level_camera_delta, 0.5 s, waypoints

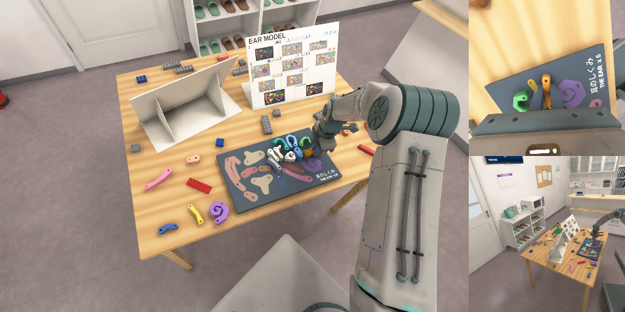R 319 752 491, 0 100 0, 9 0 -100, 13. Base. Head 48 58. Camera 788, 0 85 53, 100 0 0

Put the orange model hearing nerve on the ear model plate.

R501500500500500500515 B500500500 E499500
